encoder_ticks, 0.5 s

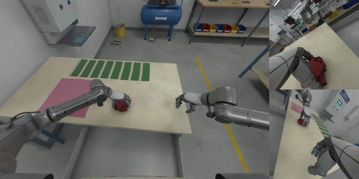R joints 21 80 -54 134 44 -37 24, 464 -287 924, 0 1 -100, 70 71 1, 40, tips 14 22 135, 25 79 135, 7 78 135, -11 79 131. L joints 32 41 -52 109 62 -57 -20, 538 93 838, 0 -1 -100, -21 98 -1, 88, tips 10 0 135, 25 -104 136, 7 -105 136, -12 -103 131. Torso joints 812. Base. Head 0 50. Camera 131 -1 1506, 64 0 -77, 0 -100 0
2282,2960,1430,3571,2544,1630,2325,40,14,22,135,25,79,135,7,78,135,-11,79,131,2412,2514,1451,3294,2752,1397,1818,88,10,0,135,25,-104,136,7,-105,136,-12,-103,131,812,0,0,2048,2047,2620

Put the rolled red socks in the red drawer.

2282,2960,1430,3571,2544,1630,2325,40,14,22,135,25,78,136,7,78,136,-11,79,131,2412,2514,1451,3294,2752,1397,1818,67,10,-14,136,25,-94,137,7,-99,136,-12,-98,131,812,0,0,2048,2047,2620
